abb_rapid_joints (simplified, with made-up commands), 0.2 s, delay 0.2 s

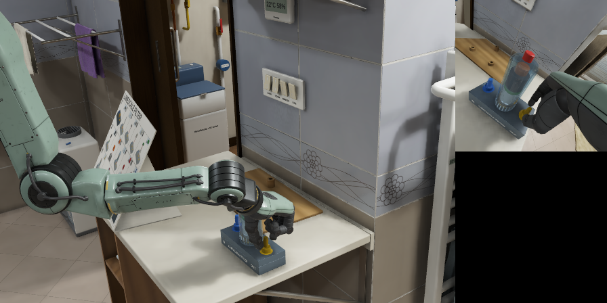R joints 33 6 89 35 -69 -45, 566 -155 78, 6 16 -99, 98 17 8, 12, tips 19 35 148, 21 78 150, 8 53 85, -14 50 76. Torso joints 838. Base. Camera 6 -1056 753, 43 81 -39, 87 -49 -7
MoveAbsJ [32.9,6.0,88.6,34.8,-69.3,-45.2], v10, fine, tool0;
g_MoveTo 11.6;
Set_thumb [19.4,34.7,148.1];
Set_index [20.6,78.1,149.7];
Set_middle [8.0,52.6,85.2];
Set_ring [-13.6,49.6,76.3];
Set_torso [838.0];
Set_base [0.0,0.0,0.0];

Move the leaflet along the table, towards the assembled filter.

MoveAbsJ [32.9,6.1,92.8,34.0,-72.9,-42.7], v100, fine, tool0;
g_MoveTo 10.6;
Set_thumb [19.4,34.3,148.4];
Set_index [20.5,77.9,149.6];
Set_middle [8.0,52.2,89.4];
Set_ring [-13.9,48.0,79.2];
